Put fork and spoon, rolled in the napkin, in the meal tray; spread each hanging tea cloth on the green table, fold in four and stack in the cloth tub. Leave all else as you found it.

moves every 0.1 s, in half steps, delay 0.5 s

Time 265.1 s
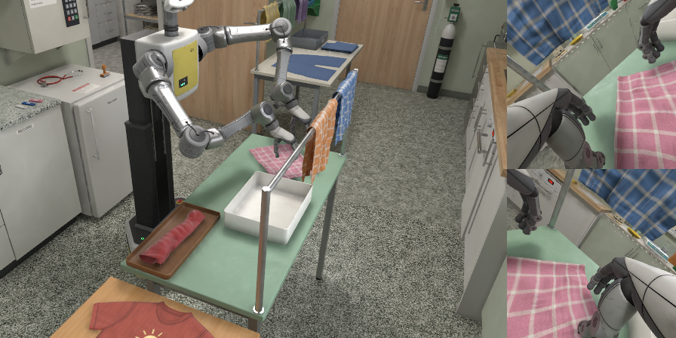C531 R545736676503600499595497469056t513515634i525587635m507587635r488587632e449699630 L567736724502600499419502558056t513485634i525414635m507413636r488412631e540630809

R473506521499530503500 L498502469500536500500e503510476
R474506523501530502500 L498504469498536501500
R475506527500530500500 L498504467498536501500
R477506526498530501500 L494506468500534500500
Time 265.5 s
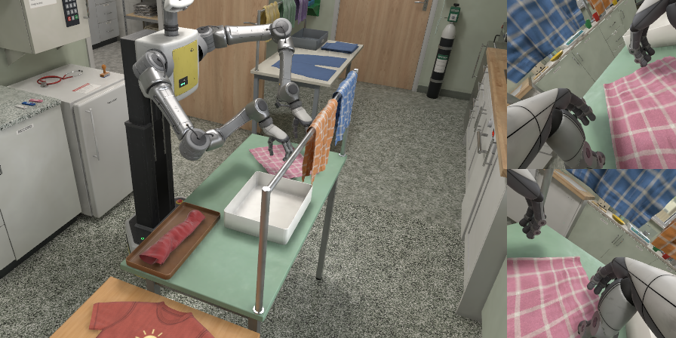C531 R538736680503600499586497449056t513515634i525587635m507587635r488587632e450704635 L568736719502600499436502577056t513485634i525414635m507413636r488412631e540631807

R483508525498528501500e519510538 L495504470499532498500
R487506523498522501500e532480513 L496504474499526498500
R492504521500516500500e543448484 L496504480500520500500
R494502513501512502500e546430468 L498502486500514500500
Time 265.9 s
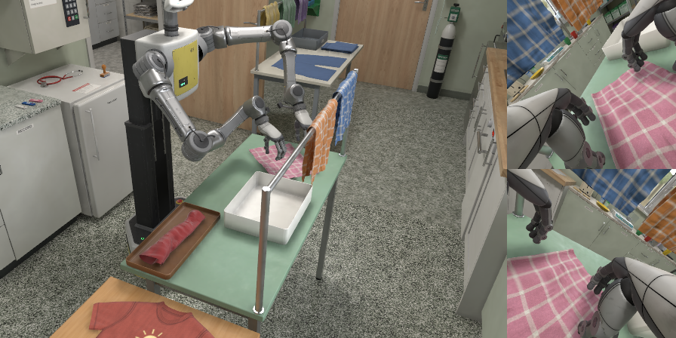C531 R533737684502600499573498431056t513515634i525587635m507587635r488587632e451710643 L568738713501600498458502591056t513485634i525414635m507413636r488412631e540633803

R495500504e532448475 L498500492
R496498499501502502500
hold
L496496501
